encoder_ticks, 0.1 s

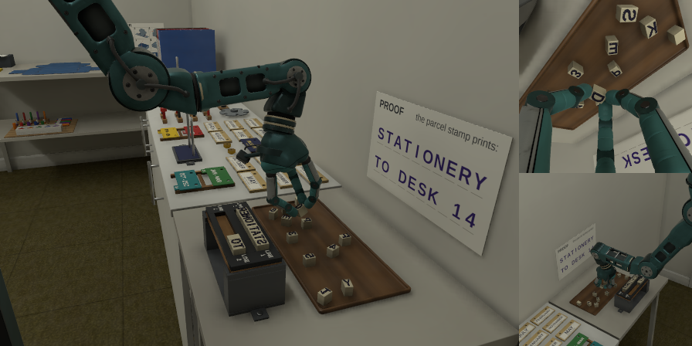R joints -3 22 73 -14 -112 -13, 525 -12 810, 38 -7 -92, 89 29 34, 14, tips 0 -28 152, 7 4 153, -8 5 152. Torso joints 733. Base. Camera 236 -663 1173, 27 88 -39, 96 -29 0
2010,2293,2877,1890,777,1905,14,0,-28,152,7,4,153,-8,5,152,733,0,0,2048

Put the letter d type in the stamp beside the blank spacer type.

2061,2261,2954,2049,778,2164,0,0,-22,150,2,2,150,-5,3,151,733,0,0,2048
